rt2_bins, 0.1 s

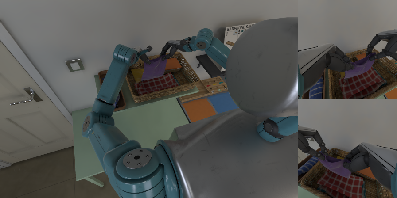R 545 -47 590, 0 54 -84, 100 0 0, 0, tips 16 45 122, 20 58 125, 4 56 124. L 544 43 589, 0 -62 -79, -100 0 0, 0, tips 19 -38 126, 22 -52 126, 7 -46 125. Base. Camera -12 260 1095, 53 -24 -81, -33 -94 6

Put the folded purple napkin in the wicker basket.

0 126 128 125 128 128 128 254 128 128 128 128 128 128 128 128 128 126 128 126 128 128 128 255 128 128 128 128 128 128 128 128 128 128 128 128
